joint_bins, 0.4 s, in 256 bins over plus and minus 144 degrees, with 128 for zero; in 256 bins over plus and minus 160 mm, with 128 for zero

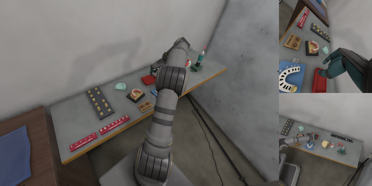R joints 54 36 -6 67 40 88 -118, 393 -334 128, 9 -6 -99, 62 78 1, 12, tips 13 22 104, 13 56 105, 6 37 63. Torso joints 457. Base. Head -39 48. Camera 1 108 608, 52 -43 -74, -63 -78 0

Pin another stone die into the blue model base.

115 110 127 145 122 105 163 39 128 128 128 128 128 128 128 128 128 128 128 128 128 128 128
